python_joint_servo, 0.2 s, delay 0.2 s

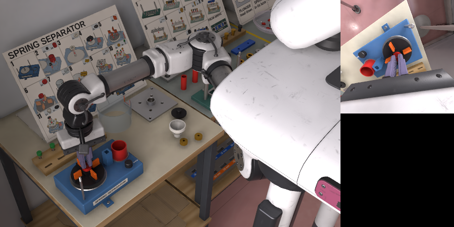R joints 33 93 -91 114 -87 88 -84, 651 183 104, 0 1 -100, 27 96 1, 7. Torso joints 638. Base. Camera -70 582 989, 53 -53 -67, -70 -71 0
arm.servo_j([0.583, 1.624, -1.582, 1.994, -1.521, 1.531, -1.457])
arm.gripper.move(0.007)
torso.move(0.638)
base.move(0.000, 0.000, 0.000)

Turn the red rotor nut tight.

arm.servo_j([0.582, 1.611, -1.597, 1.995, -1.543, 1.523, -1.201])
arm.gripper.move(0.009)
torso.move(0.637)
